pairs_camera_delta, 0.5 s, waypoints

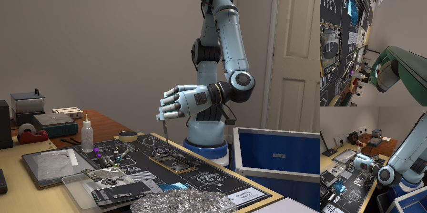R -3 30 916, -82 27 50, -49 10 -86, 0, tips 21 45 127, 23 64 129, 8 53 75, -12 51 67, -26 49 61. Camera 361, 2 -98 -21

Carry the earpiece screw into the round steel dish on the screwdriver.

position x=-127 y=-17 z=+167 rotation rx=-18.6 ry=+10.8 rz=-21.6 thumb thumb_x=+3 thumb_y=+14 thumb_z=-7 index index_x=+3 index_y=-15 index_z=-10 middle middle_x=+0 middle_y=+0 middle_z=+0 ring ring_x=+0 ring_y=+0 ring_z=+0 little little_x=+1 little_y=-1 little_z=+0
